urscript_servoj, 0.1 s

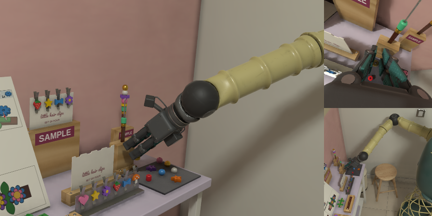R joints 94 11 67 96 41 49 82, 814 234 85, 62 37 -69, 51 -86 0, 17. Torso joints 633. Camera -65 674 435, 84 -49 -24, -48 -87 8
servoj([1.6466, 0.1947, 1.1738, 1.6799, 0.7221, 0.8481, 1.4285])
rq_move(217)
set_torso([0.633])

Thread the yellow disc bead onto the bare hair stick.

servoj([1.7101, 0.1993, 1.1991, 1.7006, 0.8009, 0.8834, 1.4146])
rq_move(230)
